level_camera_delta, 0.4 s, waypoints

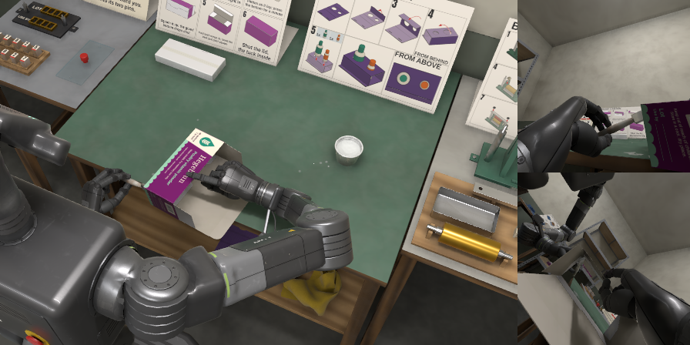R -105 1126 795, -67 54 51, -62 -78 1, 0, tips 32 78 95, 30 110 121, 5 40 64, -10 38 59, -22 37 54. L -316 1132 798, 67 18 72, 25 86 -45, 8, tips 14 -35 124, 24 -58 125, 6 -59 125, -10 -42 56, -22 -42 51. Base. Camera 1976, 1 81 59, 100 -1 0

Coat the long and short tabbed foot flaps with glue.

R501506500500500497500t500500501i499482505m500500500r500500500l500500500 L504501498500500500492t503489497i499504499m500505498r500501501l501501501 B500500500
